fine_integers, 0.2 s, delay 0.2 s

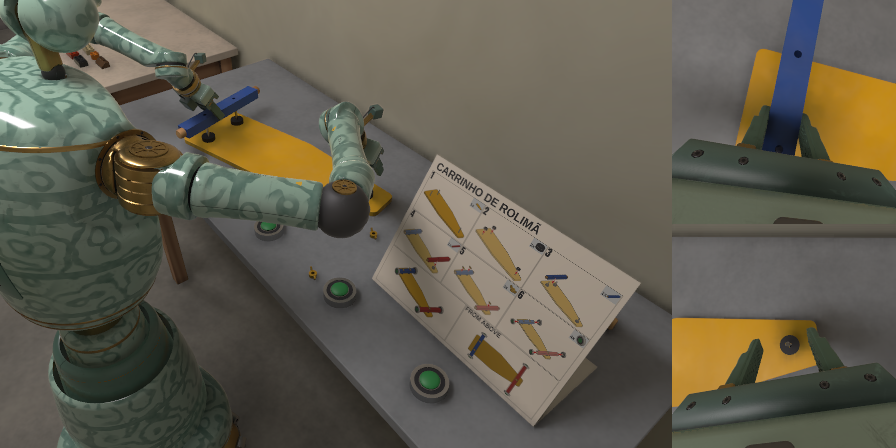R 594 -324 908, 56 5 -83, 9 -100 0, 60. L 558 177 886, 51 1 -86, 3 -100 0, 37. Base. Camera -263 -899 1648, 59 46 -67, 62 -79 1
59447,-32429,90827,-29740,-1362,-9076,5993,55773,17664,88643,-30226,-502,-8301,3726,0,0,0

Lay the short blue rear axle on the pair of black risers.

59437,-32434,90837,-29721,-1371,-9085,5993,55784,17619,87327,-30221,-501,-8332,2720,-5,-1,1
